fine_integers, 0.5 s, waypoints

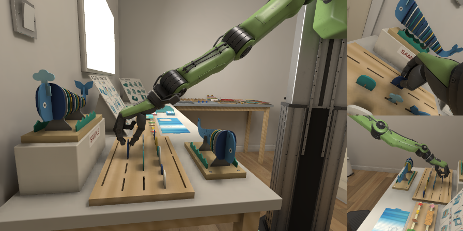R 404 -711 67, 3 -18 -98, 38 -91 17, 10, tips 15 35 124, 23 60 125, 6 60 125, -10 40 66. Base. Camera 904 -457 250, -96 -22 -18, -23 97 3
40380,-71139,6695,29041,5751,-141,1027,1501,3507,12417,2279,6045,12527,581,6021,12526,-979,4031,6617,0,0,0

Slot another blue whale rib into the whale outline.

40374,-71115,6706,29043,5756,-134,29,1645,4379,12310,2090,5374,12433,395,5384,12419,-977,4030,6626,-3,-1,1
